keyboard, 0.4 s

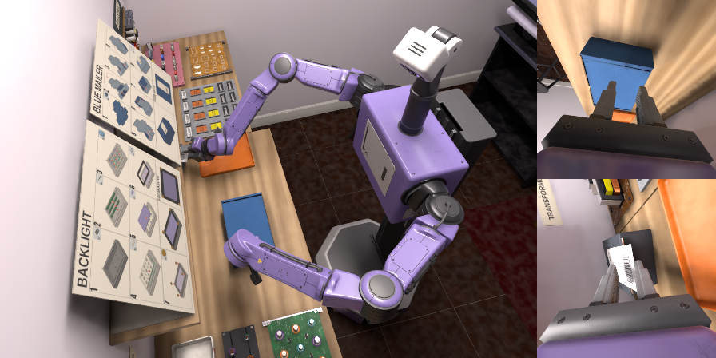R -389 1096 908, -82 51 27, 53 85 -1, 29. L -133 1032 472, -9 91 41, -98 0 -22, 35. Base. Camera 1184, -5 82 57, 100 6 0

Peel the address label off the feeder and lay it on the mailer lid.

R> r4 x29
